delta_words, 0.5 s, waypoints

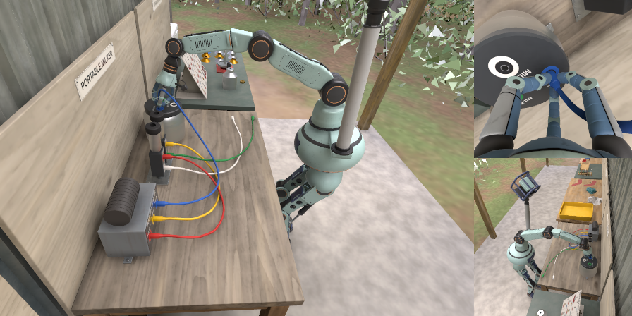R -297 593 1091, -30 93 -23, -76 -37 -52, 11, tips 0 -11 144, 11 9 146, -11 10 145. Base. Camera 1607, 5 63 78, 100 -8 0

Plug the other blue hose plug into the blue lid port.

R left 1 near 1 tipaway 0 close 3t500511493i482487485m518486486
